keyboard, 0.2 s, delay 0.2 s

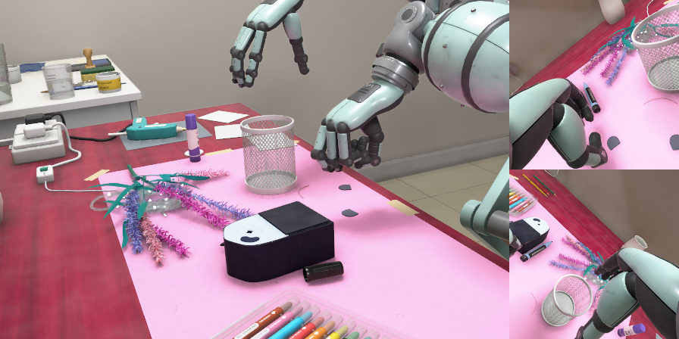R 23 167 910, 0 100 0, -82 0 -57, 96, tips 15 -12 123, 21 106 124, 4 106 125, -13 107 122. L 113 289 745, -3 100 -3, 92 4 38, 10, tips 17 -28 105, 18 -63 105, 6 -43 72, -10 -40 64. Camera 350, -3 34 94, 100 7 0

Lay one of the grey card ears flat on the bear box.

L> z8
